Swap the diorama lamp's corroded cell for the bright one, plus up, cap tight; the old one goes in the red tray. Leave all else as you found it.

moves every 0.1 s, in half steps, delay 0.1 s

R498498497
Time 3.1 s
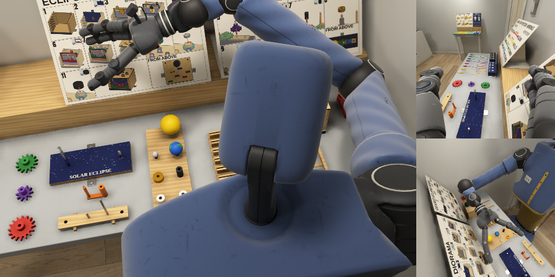C554 R421692451407526475476507597152t500408677i515590678m485590678e587734459

B499502498
B496509492
R498498497 B493518484
B490526477
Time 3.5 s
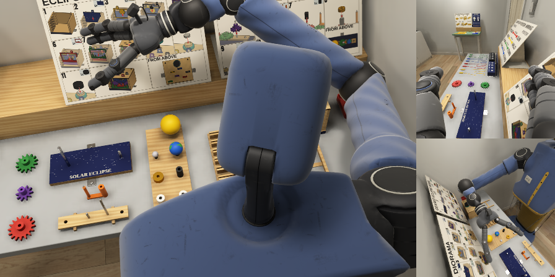C554 R421692451406526478479507597152t500408677i515590678m485590678e586734455

B487534470
B484542462
B482549456
B480555451
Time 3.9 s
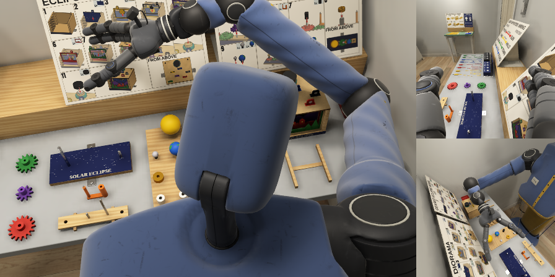C554 R421692451404526487488507599152t500408677i515590678m485590678e586733437

B479560447
B478564444
B477566443
B476566442
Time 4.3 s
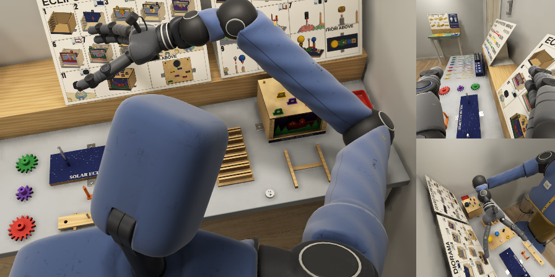C554 R420692451404526503505507600152t500408677i515590678m485590678e581734410

B476566442
B477564443
B478561446
B480557450
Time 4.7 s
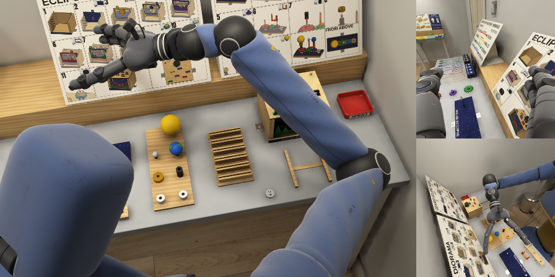C554 R420692451405526519521507597152t500408677i515590678m485590678e572734384

B482551455
B483545460
B486538467
B489529474
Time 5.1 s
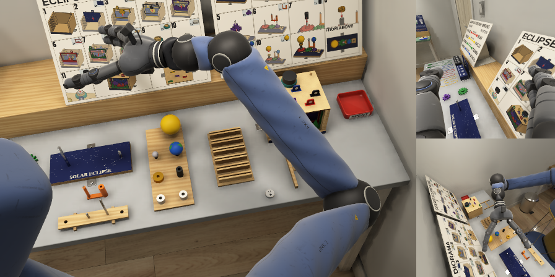C554 R420692451408526530533507594152t500408677i515590678m485590678e562734366

B492520482
B495512490
hold
hold
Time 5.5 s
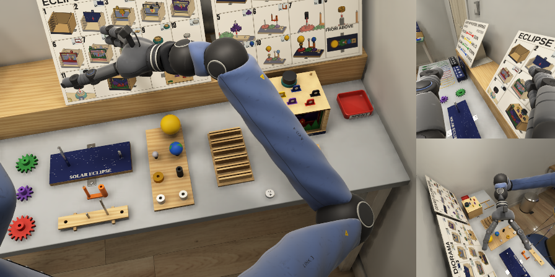C554 R420692451409526533536507593152t500408677i515590678m485590678e559734361

hold
R538500502503508490500t500507500i500493500m500493500
R581504507506516484500t500512500i500488500m500488500
R605504507505520479500t500511500i500489500m500489500
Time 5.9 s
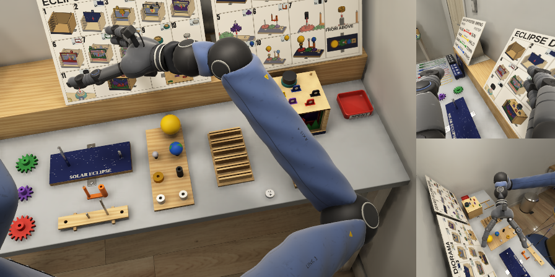C554 R429693452413530539542503591144t500416677i515582679m485582679e565731357

R602508509506520477500t500509499i500490499m500490499
R600506513504520475500t500507499i500490499m500490499
R598508512503522473500t500506500i500489500m500489500
R598508512504522471500t500506500i500488500m500488500
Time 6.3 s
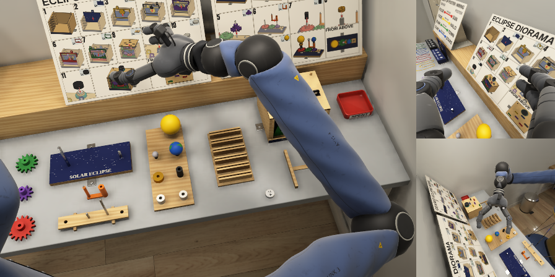C554 R451695455426543553555492583120t500426677i515569678m485569678e577721348

R598508512503522469500t500507500i500488500m500488500
R597508513501522467500t500508500i500488500m500488500e540430477
R594510512499520467500t500508500i500488500m500488500
R592508513497520465500t500509500i500488500m500488500
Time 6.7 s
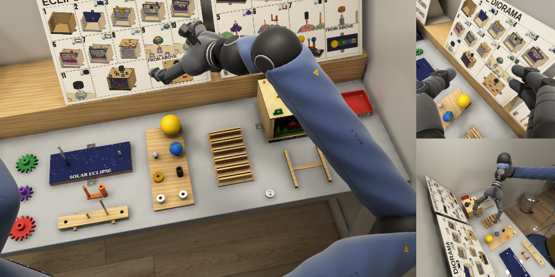C554 R476699458449558564564476573093t500437677i515552678m485552678e585708343

R592510513495520465500t500509500i500488500m500488500
R591512514495518465500t500510500i500488500m500488500
R591514514492516464500t500509500i500489500m500489500
R591516514488512465500t500510500i500495500m500495500
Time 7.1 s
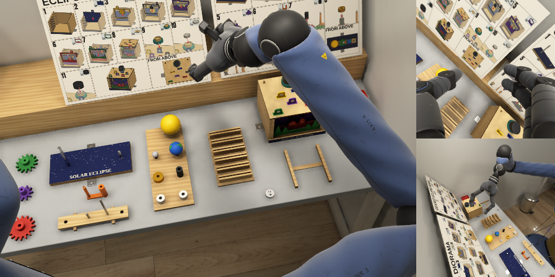C554 R495702461470569566565464567070t500447677i515539678m485539678e589695342

R590516517485510464500t500512500i500496500m500496500e507420507
R587520520483508465500t500512500e510394500
R587518520480508468500t500502500i500497500m500497500
R585522521477504470500t500502500i500499500m500499500
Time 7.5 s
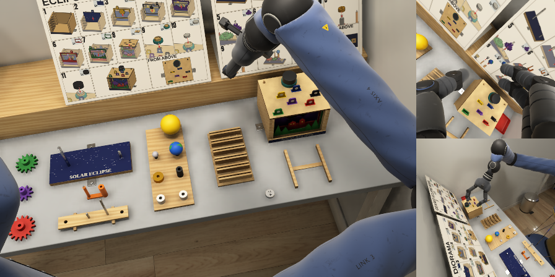C554 R517707465494582557559457569054t500458677i515535678m485535678e590676343

R583528520472500473500t500504499i500497499m500497499e488376511
R577526522469496477500t500512498i500493499m500493499e477374519
R572526523467494481500t500501500i500501500m500501500e465388530
R559526522465492488500t500499501e454406542
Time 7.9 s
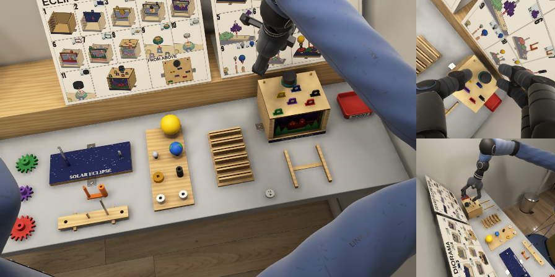C554 R534714470504593537550466580046t500464676i515533678m485533678e586651347

R548530520464492491500e445420551
R538528520465490495500e435430560
R528528519464488501500e427438563
R519528516466490504500e418448572
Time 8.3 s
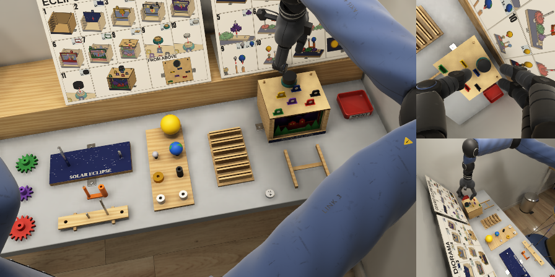C554 R542720473503599514544486589050t500463677i515535678m485535678e573635359

R513524515470490506500e416460571
R504514509482494503500e441478549
hold
hold
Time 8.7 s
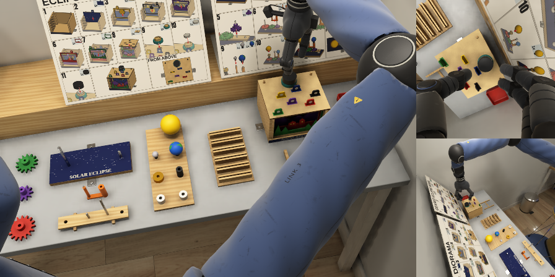C554 R544724475500600500540500592050t500463677i515535678m485535678e561629368

R499496498500500500500
hold
R496498501
hold
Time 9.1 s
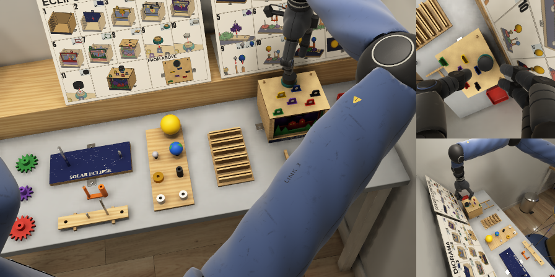C554 R544724475500600500540500592050t500463677i515535678m485535678e561629368

hold
R498496497
R495494496
R495494496
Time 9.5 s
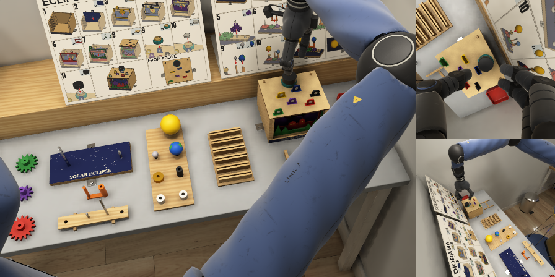C554 R543724475500600500540500592050t500463677i515535678m485535678e561629368

hold
hold
hold
R494512499t500505500i500492500m500492500e493498505
R493528497i500490500m500490500e490492507
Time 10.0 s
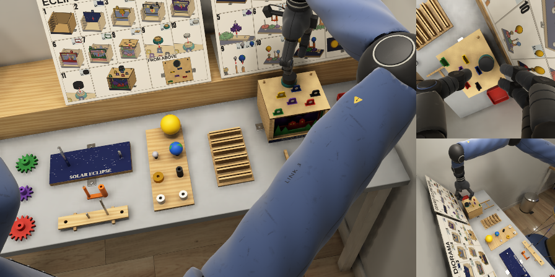C554 R543725475500600500540500592047t500464677i515534678m485534678e561628368

R492538499t500505500i500495500m500495500e490494507
R494542499t500505500i500496500m500496500e491500509
R496536498t500501500i500499500m500499500e493504507
R499524498502500499500t500505498i500496499m500496499e495504506
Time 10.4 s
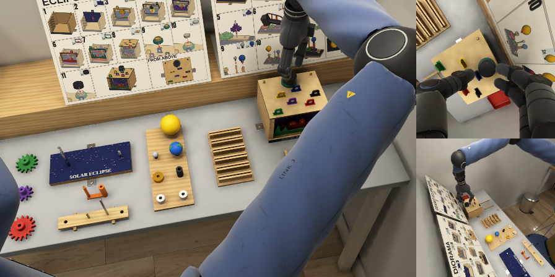C554 R542733475500600499540501592035t500470677i515527678m485527678e559626369

R497510500t500503500i500499500m500499500e498504504
Rt500505499i500497499m500497499
Rt500507498i500495499m500495499
R499498498t500499501i500501501m500501501
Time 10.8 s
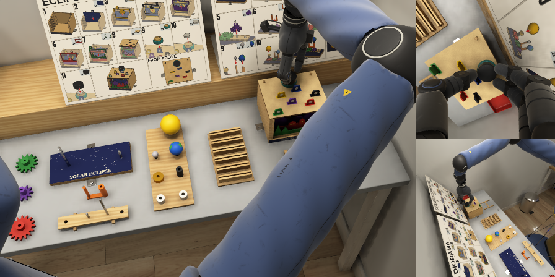C554 R542735475500600500540500592028t500474676i515524677m485524677e559626368

hold
Ri500503501
Rt500499500m500501500
R497498500
hold
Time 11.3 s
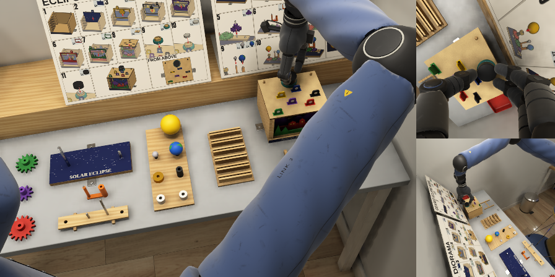C554 R543736475500600500540500592030t500473676i515526678m485526678e559626368

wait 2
Rt500505500i500495500m500495500
hold
Rt500505500i500495500m500495500
Rt500502499i500497499m500498499
Rt500507498i500494498m500494498
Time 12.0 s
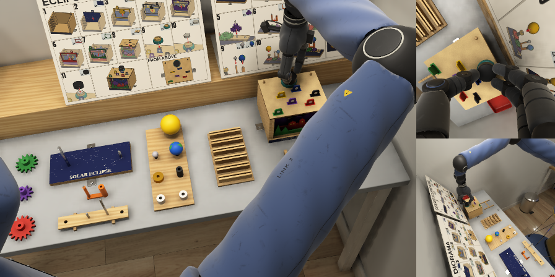C554 R543736475500600500540500592020t500478676i515521678m485521678e559626368

Rt500510496i500491497m500491497
R497498500i500492497m500492497
R496502498t500505498i500494498m500494498
R496508498t500504498m500495498
R496512498498500501500t500503499
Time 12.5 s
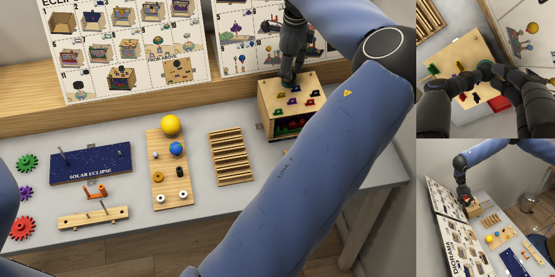C554 R543736475500600500540499592015t500482675i515520678m485520677e559626369

R497514495i500495498
R497518495t500504499
R497522495i500494498m500494498
R498526497t500505499i500492498m500493498
R498528497500488500500t500506498i500491498m500492498
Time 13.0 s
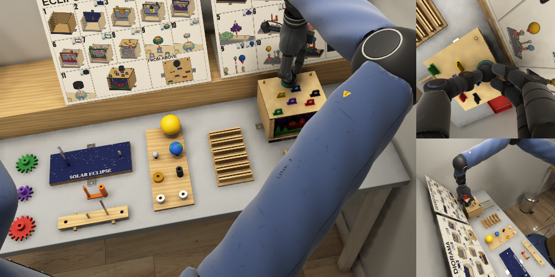C554 R543736475500600500540500592015t500483674i515521677m485520677e559627369

R498528497500466500500t500507498m500491498
R498528497500450500500i500490497e493498505
R498528497500442500500t500508498i500489497m500490497
R498528497500442500500t500509498
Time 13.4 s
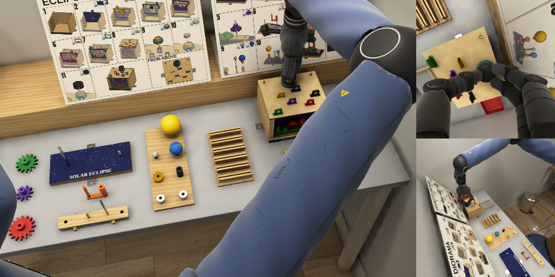C554 R543736475500600500515500599015t500483674i515520678m485520677e558624369

R498528497500442500500
R498528497500454500500
R497528495499476498500
hold
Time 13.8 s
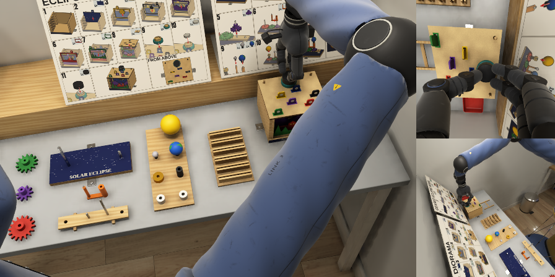C554 R543736475500600500480500598015t500483674i515520678m485520677e556622370

hold
R498522497501484502500t500508498i500490497
R499516498501468502500t500505499i500493498m500493498
R499510498503462500500t500499501i500498499m500498500e499494498
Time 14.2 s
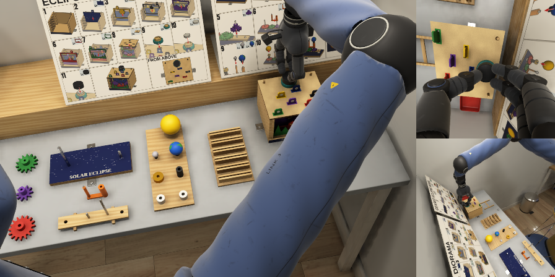C554 R543736475500600499469500595015t500482674i515520678m485520677e555621370

R499506498503458500500t500495503i500501501m500502501e496488498
R499506498503434500500t500494503i500502501
R499506498503408500500m500503501e484478501
R500506497503394500500t500493503i500502500
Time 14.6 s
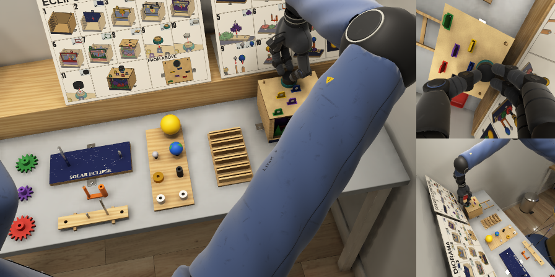C554 R543736475500600500429500570017t500481675i515521678m485521678e552615369

R499506498500390500500t500492503i500501500m500501500
R500506500500390500500t500491504e467472509
R500506500501390502500t500491504
R500506500503394500500t500490504
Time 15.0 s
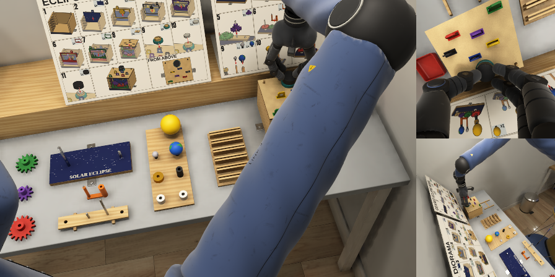C554 R543736475500600500400500507019t500480675i515522678m485522678e545608370

R500508500503398500500t500490504e470478509
R500508500500402500500t500489504e477488509
R500508500500404500500t500488504e491504509
R497506500500404500500e502512506
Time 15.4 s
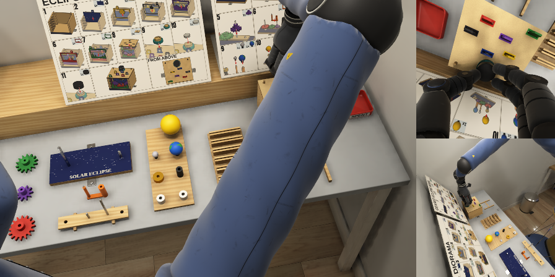C554 R543736476500600500428500431029t500471679i515524678m485522678e540603371

R497500500500402500500t500500499i500498500m500499500e503512505
R497500500501402502500t500506498e502510506
R497500500503404500500t500507498i500497500e501506504
R497500500502404499500t500505498i500497499e501508504
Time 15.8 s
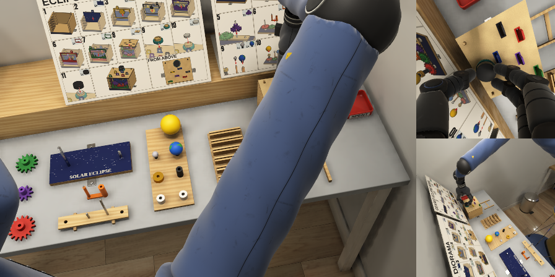C554 R543736476499600500490500400028t500472678i515524679m485522678e540603370

R497500500502402499500t500507497i500496498m500497499e502510506
R497502500502402499500i500495499m500496499e502510506
R496500498502404499500t500506498i500493498e502508503
R496500498500404500500e502510503
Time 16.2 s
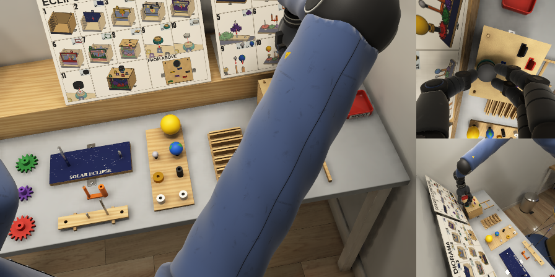C554 R542736476500600500558500418026t500475676i515525678m485522678e540603370

R497502500501402502500m500496499e503510505
R497502500501402502500m500496499e503508505
R496500498500404500500e502508503
R496502498500404500500e502510503
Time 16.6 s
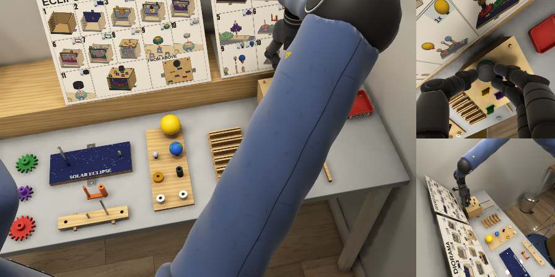C554 R542736475500600500595500468025t500475676i515524678m485521678e540603370

R496502498500402500500e503512505
R496500498500424500500
R494502499500462500500
hold
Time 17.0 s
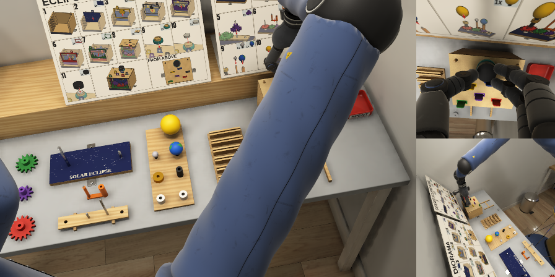C554 R543736475500600500596500527025t500475676i515524678m485521678e539602370

hold
R496496501t500503499i500495499m500497499e514518502
R496490501500506503500t500501500i500498500m500499500e518522502
R497492502500544503500t500499500i500501500m500501500e524530503
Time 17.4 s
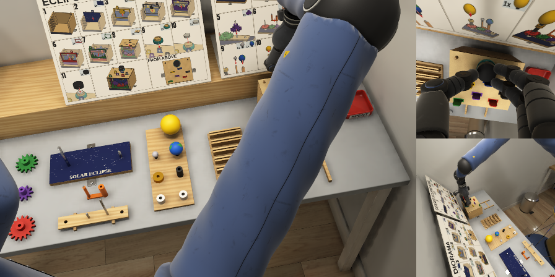C554 R542736475500600500596500527023t500476676i515523678m485521678e541603370

R496494501500582500500t500497500i500504500m500502500e529538504
R497496500499602498500i500502500
R497498500499604498500i500501500m500502500
R497498502500604500500m500502500
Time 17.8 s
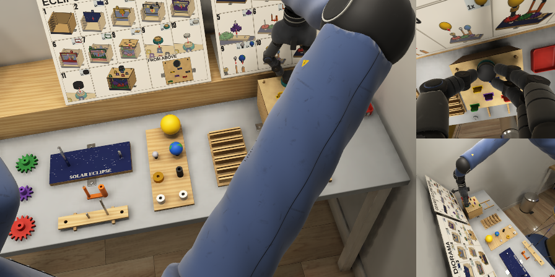C554 R542735476499600500595501468027t500474676i515525678m485523678e548610369

R498498501500604500500m500502500
R500498500497604500500
R500498500497604500500
R497500500499604498500
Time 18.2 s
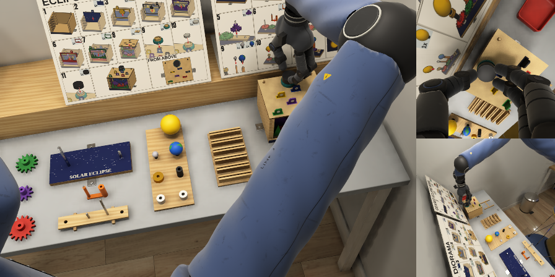C554 R543735476499600500546500411029t500474676i515525678m485525678e554619369

R497498500500606500500e516538509
R499498498500606500500
R500496500499604498500
R499498498497602500500
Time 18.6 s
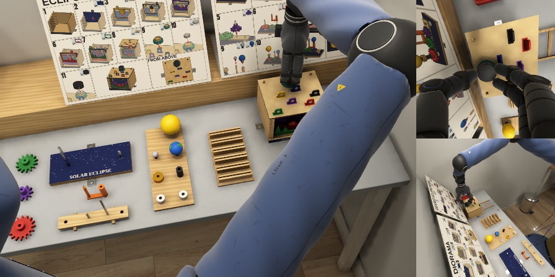C554 R543735476499600501461500408029t500474676i515525678m485525678e559626369

R499498498498600501500
R498498497500600500500e510534508
R498498497499600498500
R496498498499598498500
